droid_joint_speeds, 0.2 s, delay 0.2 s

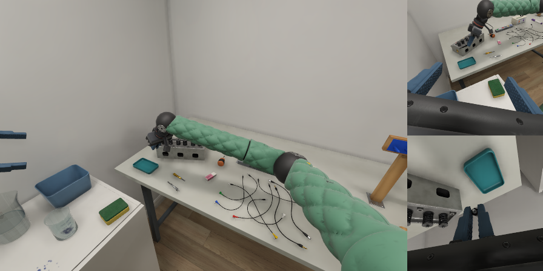R joints 68 22 -68 88 56 -70 -148, 931 64 130, 45 34 -83, -51 86 8, 11. L joints 14 65 5 116 -67 62 -58, 687 417 328, 45 -81 -39, -88 -33 -33, 110. Torso joints 673. Camera 151 -14 636, 84 -18 -51, -21 -98 1

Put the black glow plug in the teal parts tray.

[-0.06, -0.01, -0.09, 0.02, -0.07, 0.10, -0.14, 1.00, 0.00, 0.00, 0.00, 0.00, 0.00, 0.00, 0.00, 0.00, 0.000]
